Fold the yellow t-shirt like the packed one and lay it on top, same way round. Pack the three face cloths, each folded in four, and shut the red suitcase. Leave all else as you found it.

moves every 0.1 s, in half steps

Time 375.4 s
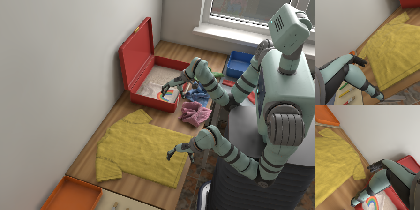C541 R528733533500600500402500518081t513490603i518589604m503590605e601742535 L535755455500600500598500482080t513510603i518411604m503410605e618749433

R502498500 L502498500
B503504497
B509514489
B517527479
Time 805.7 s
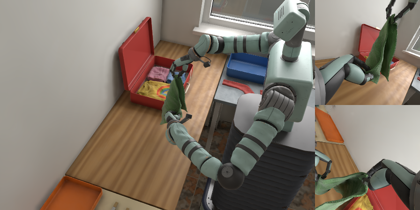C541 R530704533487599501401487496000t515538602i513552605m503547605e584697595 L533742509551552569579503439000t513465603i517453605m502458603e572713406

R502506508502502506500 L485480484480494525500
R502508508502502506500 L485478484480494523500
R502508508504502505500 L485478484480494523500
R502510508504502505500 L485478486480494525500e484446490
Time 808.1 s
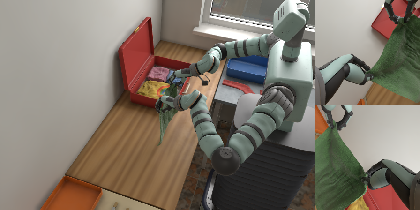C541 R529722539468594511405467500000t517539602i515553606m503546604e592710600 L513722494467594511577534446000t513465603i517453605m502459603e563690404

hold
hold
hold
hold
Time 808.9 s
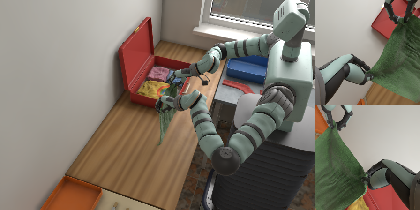C541 R529722539468594511405467500000t517539602i515553606m503546604e592710600 L513722494467594511577534446000t513465603i517453605m502459603e563690404

hold
hold
hold
hold
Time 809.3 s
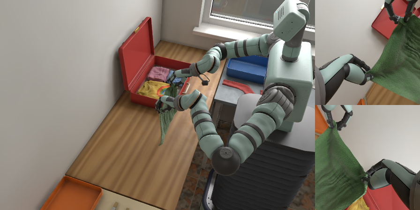C541 R529722539468594511405467500000t517539602i515553606m503546604e592710600 L513722494467594511577534446000t513465603i517453605m502459603e563690404

hold
hold
hold
hold
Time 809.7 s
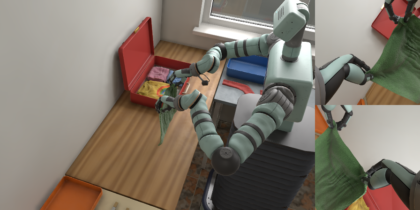C541 R529722539468594511405467500000t517539602i515553606m503546604e592710600 L513722494467594511577534446000t513465603i517453605m502459603e563690404

hold
hold
hold
hold
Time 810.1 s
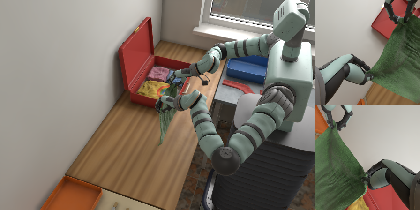C541 R529722539468594511405467500000t517539602i515553606m503546604e592710600 L513722494467594511577534446000t513465603i517453605m502459603e563690404

hold
hold
hold
hold
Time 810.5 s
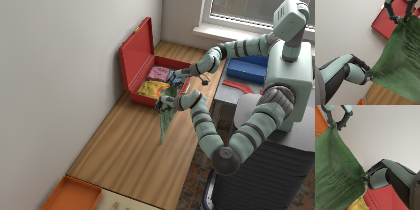C541 R529722539468594511405467500000t517539602i515553606m503546604e592710600 L513722494467594511577534446000t513465603i517453605m502459603e563690404

hold
hold
R502498501
R502508499499502498500 L502500501499500498500
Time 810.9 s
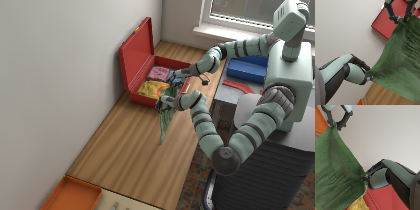C541 R529722539468594511405467500000t517539602i515553606m503546604e592710600 L513722494467594511577534446000t513465603i517453605m502459603e563690404

R501522498499504496500 L502506499499498496500
R499536498499504496500 L499514498499496496500
R495544497496504495500 L498520499498496494500
R491546498494506493500 L492526500500494492500
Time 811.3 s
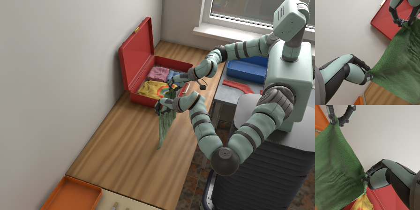C541 R528730538471595510404471504000t517538602i515553606m503546604e593713599 L512725493470595510579530447000t513465603i517453605m502459603e562692404

R486544502494510493500 L486532502499492490500
R477540507494510493500 L477534507499492490500
R470534511494508493500e494494493 L468532512498494492500
R465530515496504495500t500523487 L465530515
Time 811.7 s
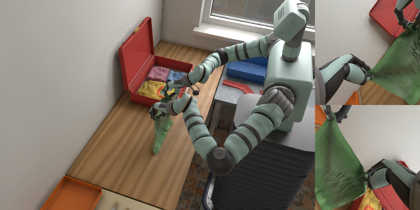C541 R522739539477597508403477512000t517538602i515553606m503546604e593715597 L506734494477597508584524451000t513465603i517453605m502459603e560697409

R463526515 L461526516499498498500
R463522515499500498500 L459524517499500498500
R461522516 L459522517499500498500
R463526515498500499500 L460524514499500498500
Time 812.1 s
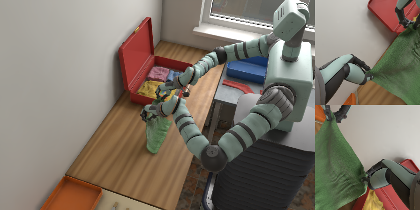C541 R513746542480598508403479512000t517538602i515553606m503546604e591713595 L497740498479598507585521452000t513465603i517453605m502459603e556702415

R465526515 L462526513
R467528514500500500500 L465528515
R469530514 L467530514
R469532514 L467532514
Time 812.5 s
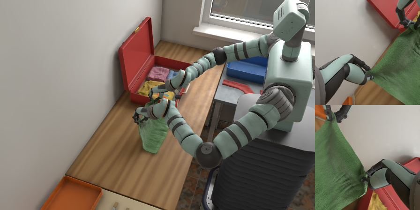C541 R505753545481598507403480512000t517538602i515553606m503546604e590712593 L488747501480598507585521451000t513465603i517453605m502459603e554706422

R471532513e490492480 L467532514
R471532513 L468532512
R471530513 L468534512
R470532511 L468534512
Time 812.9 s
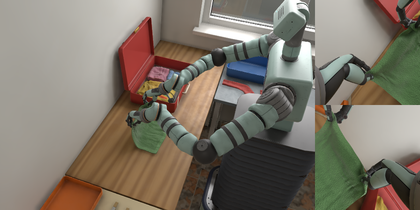C541 R498761548481598507403480512000t517538602i515553606m503546604e588711588 L480756504480598507585521451000t513465603i517453605m502459603e552709429

R470532511 L469532514
R472532512 L469534514
R474532512 L471532513
R480524510 L478524509
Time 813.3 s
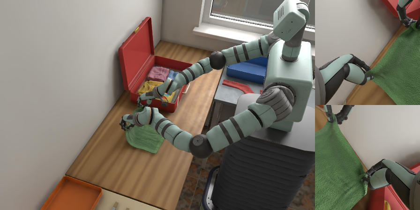C541 R490770550481598507403480512000t517538602i515553606m503546604e585710578 L472764506480598507585521451000t513465603i517453605m502459603e550712438

R488514508 L485516507
R497504503 L493508504
R502498501
hold
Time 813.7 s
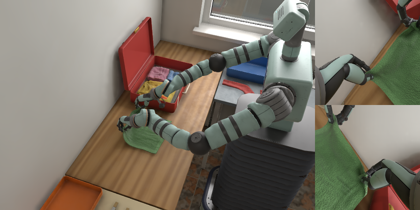C541 R488772551480598507403480512000t517538602i515553606m503546604e585709573 L470767507480598507585521451000t513465603i517453605m502459603e549713441

hold
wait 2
R506496500
R509496502
R507494502
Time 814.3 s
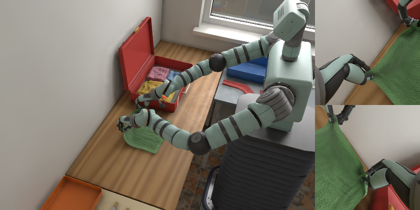C541 R488772551480598507403480512000t517538602i515553606m503546604e585710574 L470767507480598507585521452000t513465603i517453605m502459603e549713441

hold
hold
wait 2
R514496498501500502500 L511496497501500502500
R523498493501500504500 L523496493501500504500
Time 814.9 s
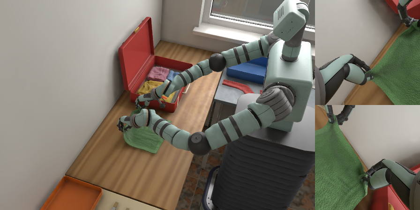C541 R489772551480598507403479512000t517538602i515553606m503546604e585710575 L470767507479598507585522452000t513465603i517453605m502459603e550713440

R531496491502500508500 L534498490502500508500e516512470
R538496488503500510500 L542498485503500510500
R540498486503500511500e517522528 L543498485503500511500
R538500487503500511500e516520520 L543502485503500511500
